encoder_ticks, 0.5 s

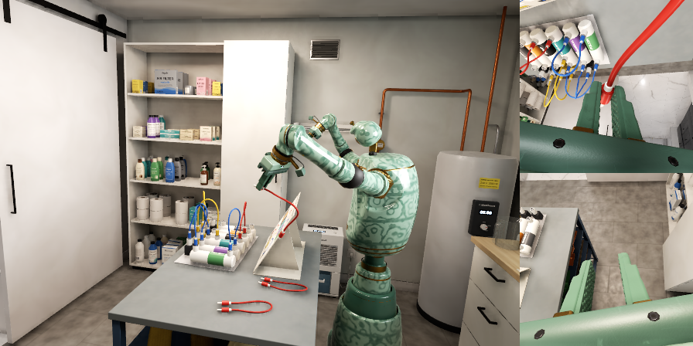R joints 105 76 -43 113 -130 120 -19, 435 -377 487, 73 13 -68, 24 -97 8, 28. L joints 122 65 -76 37 -131 127 84, 496 627 404, 48 -25 -84, 47 88 0, 13. Torso joints 351. Base. Camera 293 1713 642, 19 -97 -17, -98 -20 4
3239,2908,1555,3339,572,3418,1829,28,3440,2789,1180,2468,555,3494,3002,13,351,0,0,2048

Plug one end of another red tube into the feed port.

3240,2908,1555,3339,572,3419,1829,29,3440,2789,1180,2468,555,3494,3002,0,351,-21,-72,2048
